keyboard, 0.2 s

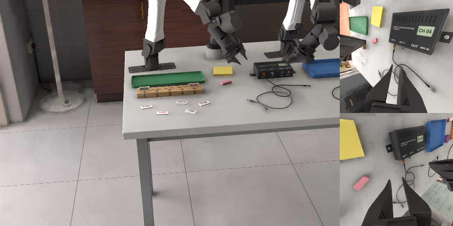R 242 749 1789, 58 81 -1, 81 -58 3, 28. L 406 752 1774, -65 76 4, 76 65 3, 18. Camera 1624, -2 48 88, 100 5 0

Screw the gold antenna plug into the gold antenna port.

esc
